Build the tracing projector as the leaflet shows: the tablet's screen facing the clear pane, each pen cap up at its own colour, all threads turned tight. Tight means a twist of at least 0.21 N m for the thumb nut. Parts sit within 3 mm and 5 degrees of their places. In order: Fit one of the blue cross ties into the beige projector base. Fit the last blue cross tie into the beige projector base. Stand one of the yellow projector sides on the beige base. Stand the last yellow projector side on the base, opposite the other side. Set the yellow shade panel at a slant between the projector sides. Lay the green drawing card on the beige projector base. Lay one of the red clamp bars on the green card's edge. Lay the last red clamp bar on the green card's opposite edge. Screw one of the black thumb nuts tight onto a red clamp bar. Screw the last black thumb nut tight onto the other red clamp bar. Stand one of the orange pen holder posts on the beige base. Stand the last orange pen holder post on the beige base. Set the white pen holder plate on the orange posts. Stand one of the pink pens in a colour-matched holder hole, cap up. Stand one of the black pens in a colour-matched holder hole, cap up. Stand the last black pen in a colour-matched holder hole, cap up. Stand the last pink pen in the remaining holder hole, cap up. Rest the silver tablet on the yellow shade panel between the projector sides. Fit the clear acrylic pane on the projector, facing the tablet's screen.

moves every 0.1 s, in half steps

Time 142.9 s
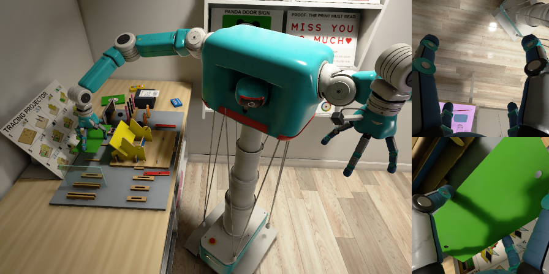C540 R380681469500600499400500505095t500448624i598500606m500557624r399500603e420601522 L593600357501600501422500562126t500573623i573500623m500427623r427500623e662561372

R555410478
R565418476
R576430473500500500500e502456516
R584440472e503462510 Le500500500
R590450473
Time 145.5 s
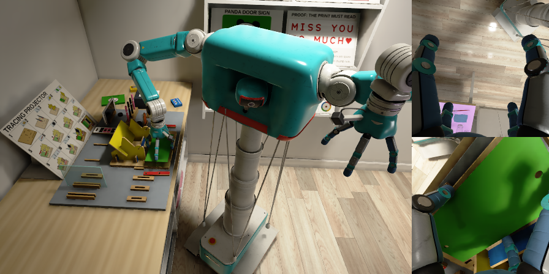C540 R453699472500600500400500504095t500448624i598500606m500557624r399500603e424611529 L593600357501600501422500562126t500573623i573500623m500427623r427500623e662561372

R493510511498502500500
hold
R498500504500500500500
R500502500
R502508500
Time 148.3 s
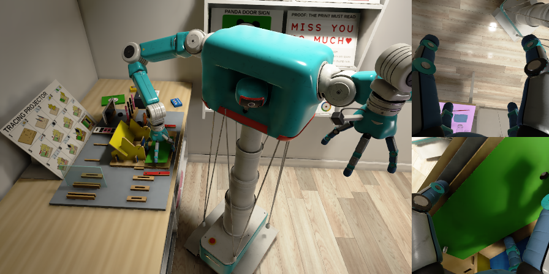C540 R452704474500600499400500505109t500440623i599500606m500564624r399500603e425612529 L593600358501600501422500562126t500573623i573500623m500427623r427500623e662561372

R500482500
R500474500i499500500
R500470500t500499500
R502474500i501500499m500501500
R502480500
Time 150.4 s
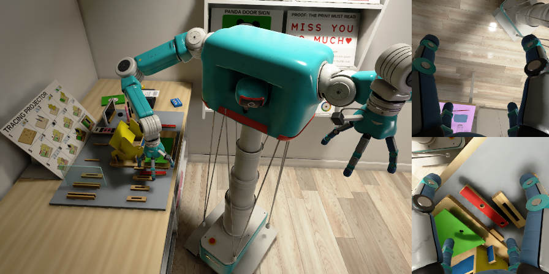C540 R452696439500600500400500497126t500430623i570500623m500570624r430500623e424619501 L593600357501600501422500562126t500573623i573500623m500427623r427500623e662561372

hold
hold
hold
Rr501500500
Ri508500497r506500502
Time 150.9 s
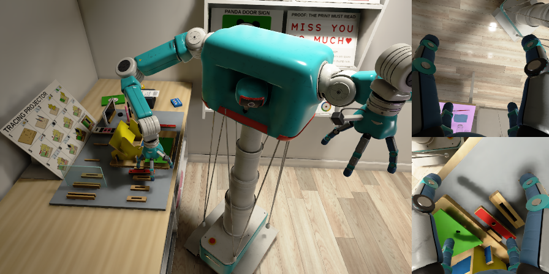C540 R452696438500600500400500497126t500430623i570500623m500570624r431500623e424619501 L593600357501600501422500562126t500573623i573500623m500427623r427500623e662561372

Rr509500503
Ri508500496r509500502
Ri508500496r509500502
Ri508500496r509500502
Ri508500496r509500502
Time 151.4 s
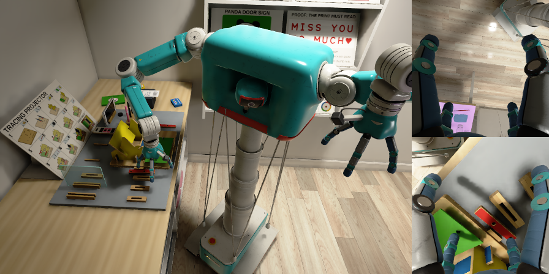C540 R452697438500600500400500497126t500430623i583500618m500570624r443500627e424619501 L593600357501600501422500562126t500573623i573500623m500427623r427500623e662561372

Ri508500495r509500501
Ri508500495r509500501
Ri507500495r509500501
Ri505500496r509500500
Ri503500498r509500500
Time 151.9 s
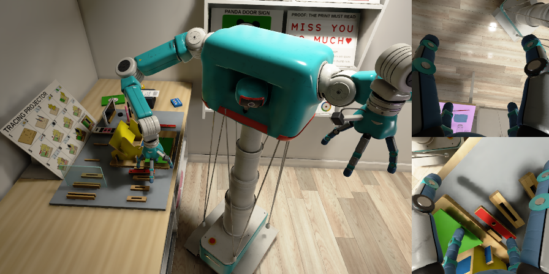C540 R452697438500600500400500497126t500430623i592500612m500570624r456500628e424619501 L593600357501600501422500562126t500573623i573500623m500427623r427500623e662561372

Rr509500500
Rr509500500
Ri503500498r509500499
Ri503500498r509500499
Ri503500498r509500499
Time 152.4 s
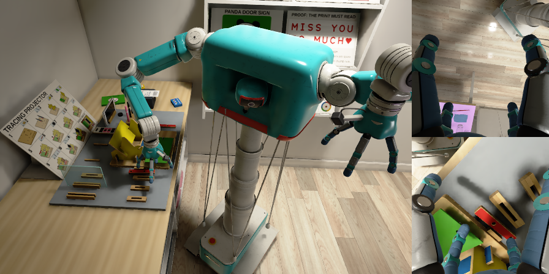C540 R452696438500600500400500497126t500430623i596500609m500570624r469500627e424619501 L593600357501600501422500562126t500573623i573500623m500427623r427500623e662561372

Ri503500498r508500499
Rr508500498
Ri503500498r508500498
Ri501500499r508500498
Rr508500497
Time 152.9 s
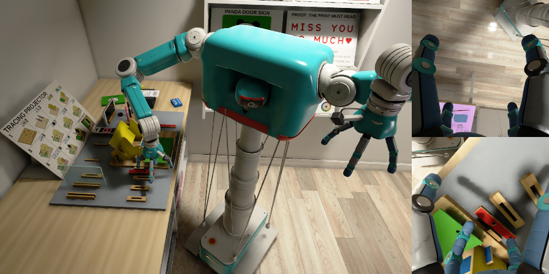C540 R452696438500600500400500497126t500430623i598500606m500570624r480500625e424619501 L593600357501600501422500562126t500573623i573500623m500427623r427500623e662561372

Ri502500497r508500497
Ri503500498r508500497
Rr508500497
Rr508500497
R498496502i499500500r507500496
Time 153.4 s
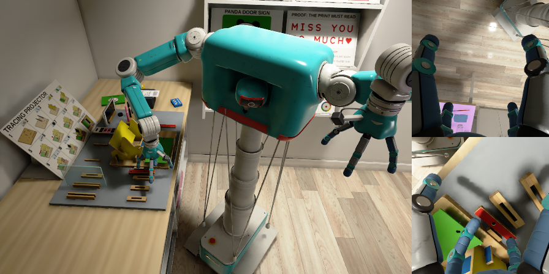C540 R452696438500600500400500497126t500430623i598500606m500570624r491500621e424619501 L593600357501600501422500562126t500573623i573500623m500427623r427500623e662561372

R484492502r507500496
R467490504r507500496
R447492508r507500496
R434496512i502500499r507500496
R442500515r507500495
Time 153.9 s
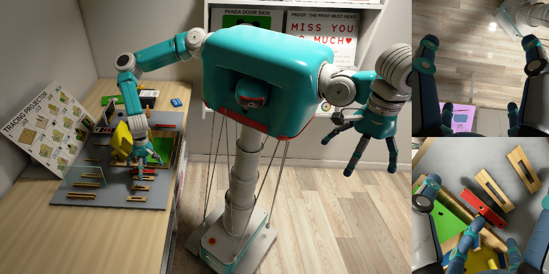C540 R439695440500600500400500498126t500430623i597500607m500570624r501500615e423615505 L593600357501600501422500562126t500573623i573500623m500427623r427500623e662561372

R460502515i502500498r506500495
R481500510i501500499r506500495
Rr506500495
R500498500r505500495
hold
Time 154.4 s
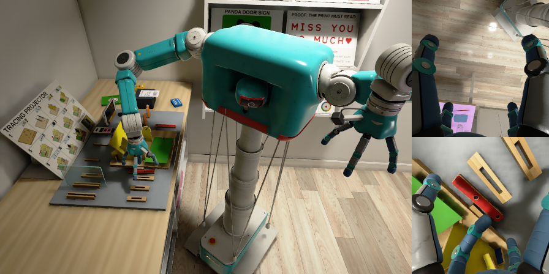C540 R435696442500600500400500498126t500430623i598500606m500570624r509500608e422614508 L593600357501600501422500562126t500573623i573500623m500427623r427500623e662561372

R502500500r502500497
R502508500500500502500r501500498
R504518500500500504500
R502528500
R500536500r500500499e507518491
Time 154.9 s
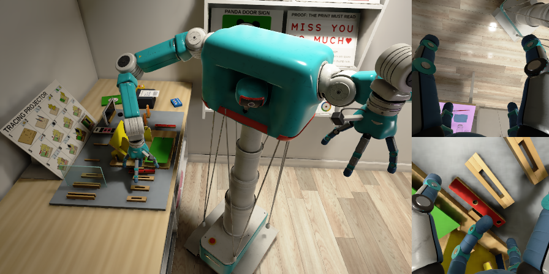C540 R436701442498600500400498498126t500430623i598500606m500570624r511500605e423617507 L593600357501600501422500562126t500573623i573500623m500427623r427500623e662561372

R500536500e507516491
R500530500e507516493
R502524500e506514497
R502516502
R500506502
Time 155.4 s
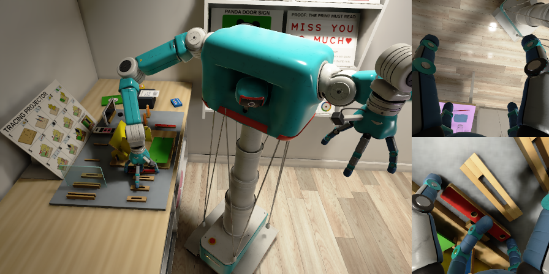C540 R436708441498600500400498498126t500430623i598500606m500570624r511500604e425620505 L593600357501600501422500562126t500573623i573500623m500427623r427500623e662561372

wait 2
Rt500502500m500496501
Rt500506501m500495501
hold
Rm500496500
Rm500496500
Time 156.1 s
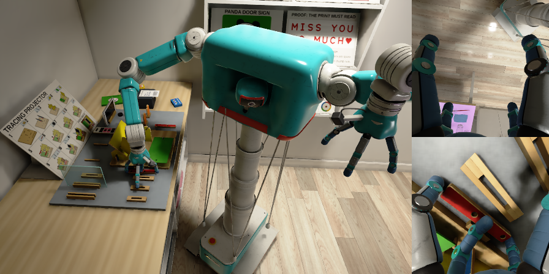C540 R436708441499600500400499498117t500433624i598500606m500564624r511500604e425621505 L593600357501600501422500562126t500573623i573500623m500427623r427500623e662561372

Rm500496500
Rm500496500
Rm500496500
Rm500495500
Rm500493501
Rm500491501
Rm500490501
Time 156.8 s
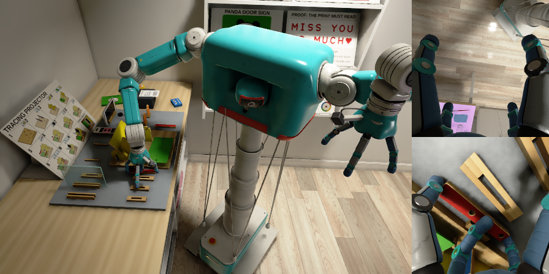C540 R435708442498600500400498498112t500433623i598500606m500559624r511500604e425620505 L593600357501600501422500562126t500573623i573500623m500427623r427500623e662561372

R502496500
R504474502m500492501
R505452505t500504501
R515444512498502500500
R530448522500506500500
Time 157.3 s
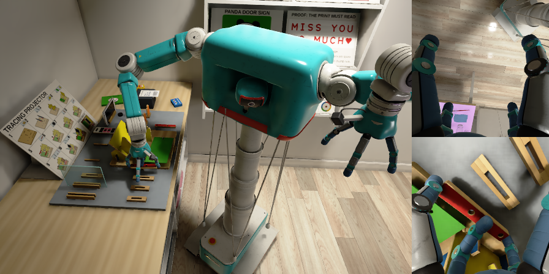C540 R438699443498600499400498499112t500432623i598500606m500558624r511500604e423616507 L593600357501600501422500562126t500573623i573500623m500427623r427500623e662561372

R540462533500508498500
R546476538500510498500
R536496535502508498500
R523510527
R512510516
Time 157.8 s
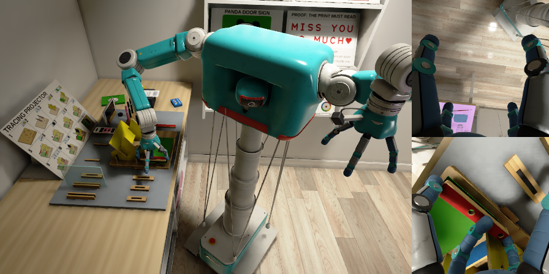C540 R447697452500600500400500505112t500432623i598500606m500558624r511500604e423615514 L593600357501600501422500562126t500573623i573500623m500427623r427500623e662561372

hold
hold
R500500500
R500502502498498502500
R499506506e498496500
R499508508500498502500e498498498
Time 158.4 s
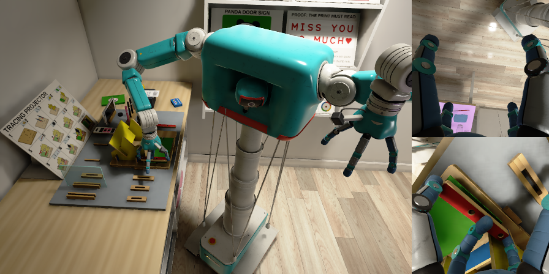C540 R447698453499600500400499504112t500432623i598500606m500558624r511500604e423615514 L593600358501600501422500562126t500573623i573500623m500427623r427500623e662561372

R498508504
R500508502500500502500
R500510500
R500510500
R502510500
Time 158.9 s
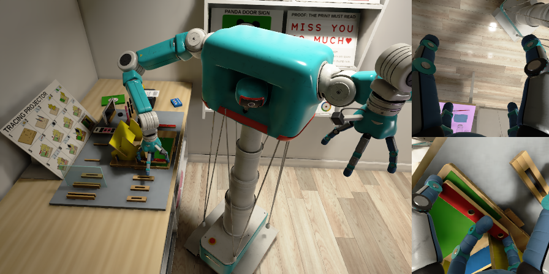C540 R447701453498600500400498503112t500432623i598500606m500557624r511500604e423617514 L593600357501600501422500562126t500573623i573500623m500427623r427500623e662561372

R502508500
R500508502
R500508502
R500508500
R500506500
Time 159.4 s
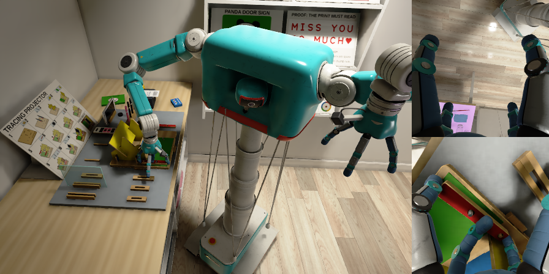C540 R447704453498600500400498503112t500432623i598500606m500557624r511500604e424619513 L593600357501600501422500562126t500573623i573500623m500427623r427500623e662561372

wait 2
Rt500501501m500504500
Rt500503502m500505499
Rt500507503m500506499
Rt500507503m500505499
R500500502t500507503m500502500
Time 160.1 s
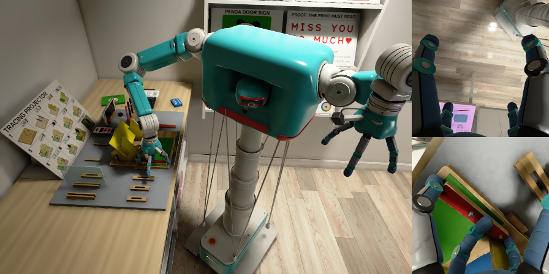C540 R447704453498600499400498503117t500432624i598500606m500563624r511500604e424619513 L593600357501600501422500562126t500573623i573500623m500427623r427500623e662561372

Rt500506503
Rt500504502m500499500
Rt500500501m500499501
Rt500495498
Rt500490496
Rt500486493m500499500
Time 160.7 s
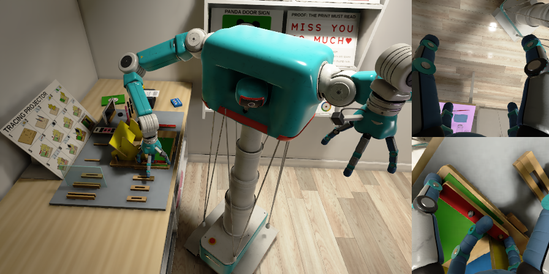C540 R447704453498600499400498503122t500428624i598500606m500563624r511500604e424619514 L593600357501600501422500562126t500573623i573500623m500427623r427500623e662561372

Rt500486492
Rt500490494
R502490500t500498499m500499500
R502482500t500503502
R500484500t500506504
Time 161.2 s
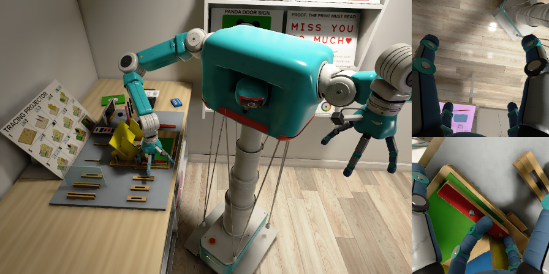C540 R447703453498600499400498503126t500416617i598500606m500562624r511500604e424618514 L593600357501600501422500562126t500573623i573500623m500427623r427500623e662561372

Rt500506503m500500499
Rt500505502
R500490500t500514503i468500517m500498499r478500514
R500462500t500519503i462500517m500490500r461500519
R500436500t500520502m500489500
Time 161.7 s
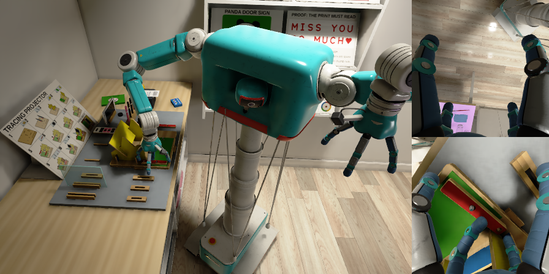C540 R447699453497600500400498503114t500432623i577500619m500559623r496500615e423616514 L593600357501600501422500562126t500573623i573500623m500427623r427500623e662561372

R502424500t500517501i480500504m500489500
R500422502t500514500i485500501m500489500
R498426504t500512500i487500501m500489500
R495434511t500511500i488500500m500489500
R484438532t500510500i488500500m500488500
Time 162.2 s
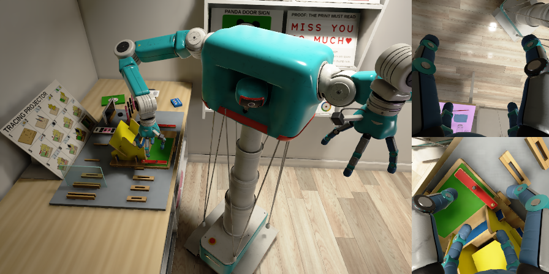C540 R446680454497600499400497503074t500454623i551500623m500543624r472500623e421605518 L593600357501600501422500562126t500573623i573500623m500427623r427500623e662561372

R471440559t500511500i489500500m500488500
R461444586t500512500i488500500m500489500
R459454606500496500500t500511500i488500500m500494500
R462462618500486500500t500506500i488500500m500496500
R469472623502472498500t500503499i496500499m500495499r503500499
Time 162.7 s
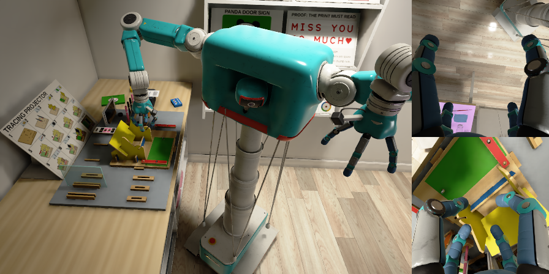C540 R437667477497600499400497499046t500470624i534500623m500530624r472500623e427581542 L593600358501600501422500562126t500573623i573500623m500427623r427500623e662561372

R479486626502456498500i499500500m500498500r499500500
R491500628502444498500t500501500i497500500r499500500
R507516626502440498500i496500500m500501500r499500500
R522532617502438496500
R540552605502440496500
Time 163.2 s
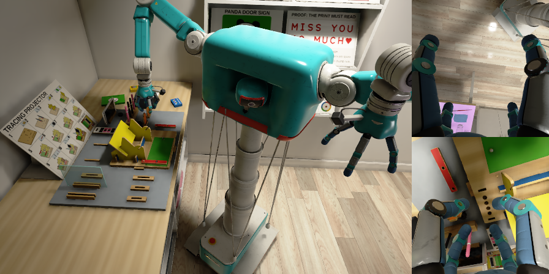C540 R437669510499600500412499452043t500472623i529500623m500528623r472500623e442559554 L593600358501600501422500562126t500573623i573500623m500427623r427500623e662561372

R552568587500450498500
R563584566500470498500
R561590546500488500500
R547586528
R529568512
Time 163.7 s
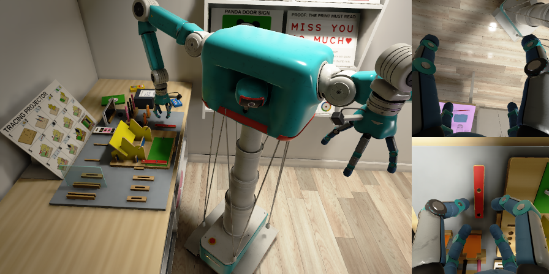C540 R451692527500600500427500432043t500472623i529500623m500528623r472500623e437573555 L593600358501600501422500562126t500573623i573500623m500427623r427500623e662561372

R512536503
hold
R500498500
hold
R500500498
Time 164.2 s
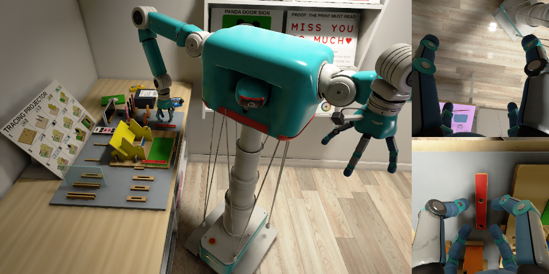C540 R452697527500600500427500432043t500472623i529500623m500528623r472500623e435578555 L593600358501600501422500562126t500573623i573500623m500427623r427500623e662561372

R502508498498502502500
R502518498
R500530500e489530493
R500536500
R498534500500500502500
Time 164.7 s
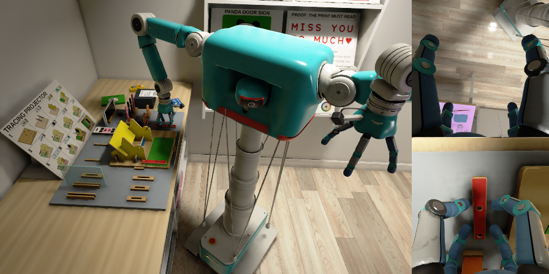C540 R452704527499600499426499433043t500472623i529500623m500528623r472500623e434585554 L593600357501600501422500562126t500573623i573500623m500427623r427500623e662561372

R500528502
R502520500
R502512500
R500504500
hold
hold
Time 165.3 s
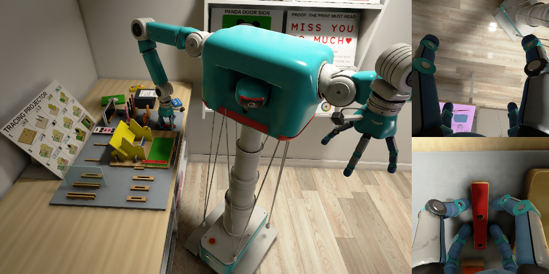C540 R452708527498600499426498433043t500472623i529500623m500528623r472500623e433590553 L593600357501600501422500562126t500573623i573500623m500427623r427500623e662561372

Rt500502500i499500500m500498500r501500500
Rt500505500i495500500m500495500r505500500
Rt500505500m500495500
Rt500505500i495500500m500495500r505500500
Rt500505500i495500500m500495500r505500500
Rt500505500i495500500m500495500r505500500
Rt500501500i495500500m500497500r505500500
